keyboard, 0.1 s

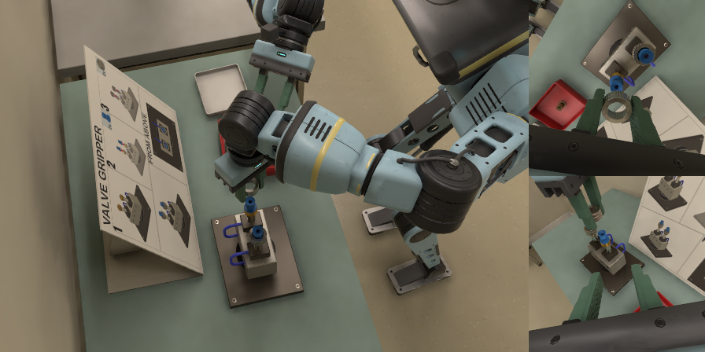R -7 1039 784, -31 56 -77, -93 0 37, 38. L -39 1060 625, -1 100 1, -75 0 -66, 32. Base. Camera 1284, -1 85 52, 100 1 0

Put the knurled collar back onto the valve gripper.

L> a1 f7 x32
